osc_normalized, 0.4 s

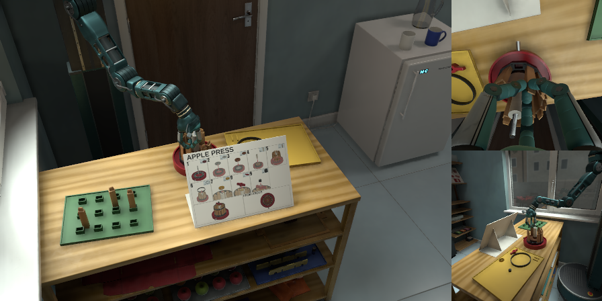R 535 293 155, 0 0 -100, -70 -71 -1, 6, tips 0 -10 151, 10 6 152, -11 6 152. Base. Camera 1909 -59 1344, -71 26 -65, 35 94 -1

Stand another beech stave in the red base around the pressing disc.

[-0.002, -0.001, -0.120, 0.000, 0.000, 0.000, 0.96, 0.000, 0.000, 0.000, 0.000, 0.000, 0.000, 0.000, 0.000, 0.000, 0.000, 0.000, 0.000]
